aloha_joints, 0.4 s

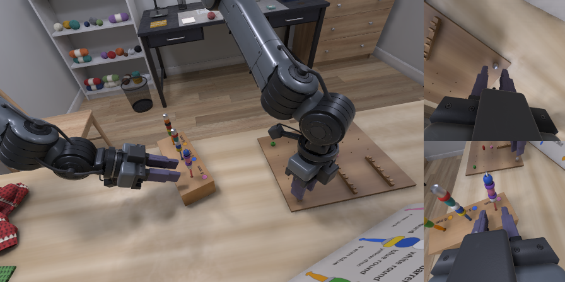R joints 15 31 -70 72 -25 16 7, 292 -19 93, 6 85 -52, 100 -7 0, 30. L joints 7 -9 10 64 27 -67 -17, 426 258 55, 0 0 -100, 31 -95 0, 26. Torso joints 786. Base. Camera 648 17 512, -70 14 -70, 29 95 -10
[0.124, -0.158, 0.180, 1.121, 0.474, -1.176, -0.288, 0.28, 0.260, 0.543, -1.221, 1.255, -0.443, 0.281, 0.125, 0.31, 0.786, 0.000, 0.000, 0.000]

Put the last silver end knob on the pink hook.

[0.147, -0.160, 0.201, 1.059, 0.450, -1.133, -0.276, 0.28, 0.265, 0.514, -1.226, 1.220, -0.440, 0.284, 0.118, 0.31, 0.786, 0.000, 0.000, 0.000]
